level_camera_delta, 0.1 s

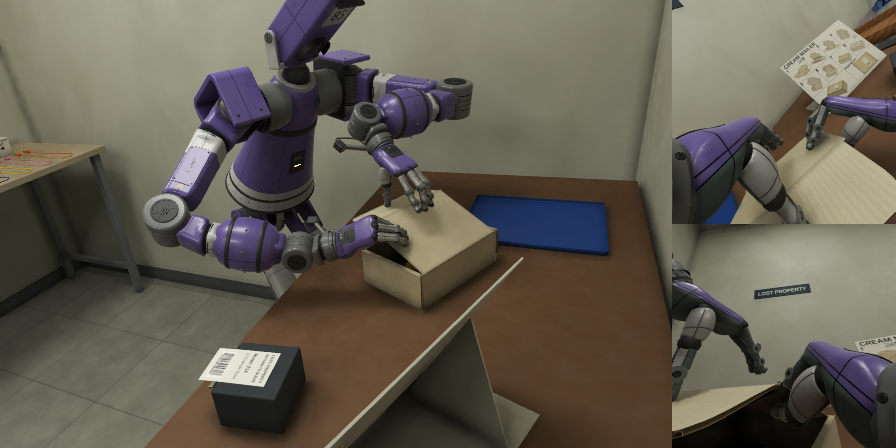R 85 480 920, 90 36 26, 44 -73 -52, 5, tips 16 27 125, 24 43 123, 5 50 126, -13 54 121. L 103 447 994, 15 97 -19, -49 24 84, 96, tips 16 17 121, 21 -106 124, 4 -106 125, -13 -107 121. Base. Camera 611, -5 43 90, 99 11 0

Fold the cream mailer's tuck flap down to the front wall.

R500497500501500500495t509534487i496493497m500491495r501495498 L507513492491500493498t497493502m500500500 B500500500
